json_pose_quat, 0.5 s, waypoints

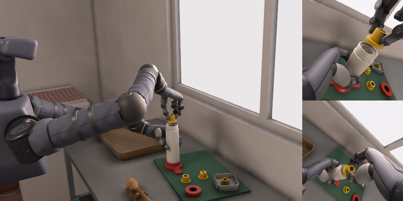R 636 -85 248, 0 -1 -100, 100 7 0, 18, tips 15 29 124, 24 63 126, 6 62 125, -10 42 56, -22 42 51. L 640 -86 116, 15 -85 -50, -98 -17 0, 44, tips 15 -15 124, 24 -72 125, 7 -75 125, -10 -43 56, -22 -42 51. Base. Camera 12 -1266 725, 39 87 -29, 90 -43 -5
{"right": {"position": [0.636, -0.085, 0.248], "rotation": [0.004, 0.682, 0.731, -0.001], "gripper": 0.018, "thumb": [0.015, 0.029, 0.124], "index": [0.024, 0.063, 0.126], "middle": [0.006, 0.062, 0.125], "ring": [-0.010, 0.042, 0.056], "little": [-0.022, 0.042, 0.051]}, "left": {"position": [0.640, -0.086, 0.116], "rotation": [0.321, 0.663, -0.557, 0.383], "gripper": 0.044, "thumb": [0.015, -0.015, 0.124], "index": [0.024, -0.072, 0.125], "middle": [0.007, -0.075, 0.125], "ring": [-0.010, -0.043, 0.056], "little": [-0.022, -0.042, 0.051]}, "base": [0.000, 0.000, 0.000]}

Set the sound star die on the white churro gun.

{"right": {"position": [0.638, -0.084, 0.238], "rotation": [-0.008, 0.682, 0.732, 0.006], "gripper": 0.004, "thumb": [0.017, 0.043, 0.120], "index": [0.023, 0.054, 0.124], "middle": [0.006, 0.057, 0.123], "ring": [-0.010, 0.042, 0.057], "little": [-0.021, 0.041, 0.052]}, "left": {"position": [0.641, -0.086, 0.112], "rotation": [0.323, 0.664, -0.556, 0.382], "gripper": 0.029, "thumb": [0.019, -0.061, 0.107], "index": [0.021, -0.050, 0.118], "middle": [0.005, -0.053, 0.118], "ring": [-0.010, -0.043, 0.055]}, "base": [0.000, 0.000, 0.001]}
